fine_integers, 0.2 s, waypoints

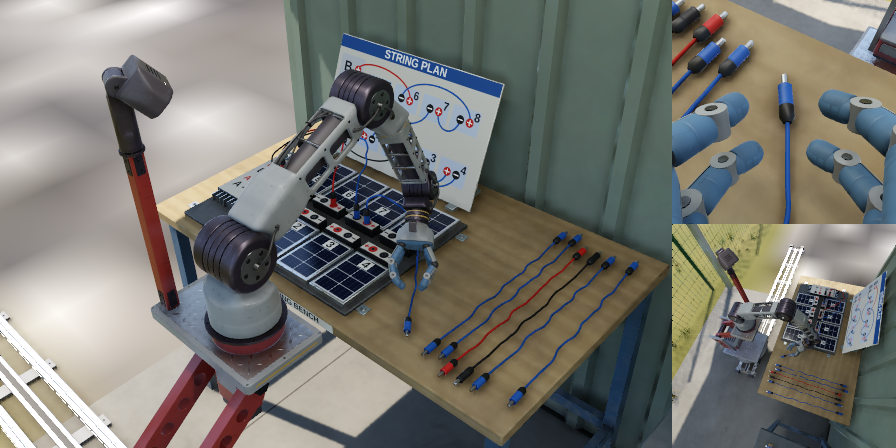R 643 -96 86, -65 -45 -61, -57 82 0, 43, tips 18 -29 147, 18 30 147, -18 23 146, -18 -23 147. Camera -415 -1007 1267, 55 60 -58, 71 -70 -6
64347,-9618,8560,6693,-21487,3293,4334,1842,-2931,14676,1842,3003,14687,-1842,2309,14649,-1842,-2275,14676

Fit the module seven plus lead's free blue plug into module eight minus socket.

63904,-9914,6411,6818,-20937,3587,4306,1842,-2918,14674,1842,2992,14661,-1842,2299,14654,-1842,-2264,14681
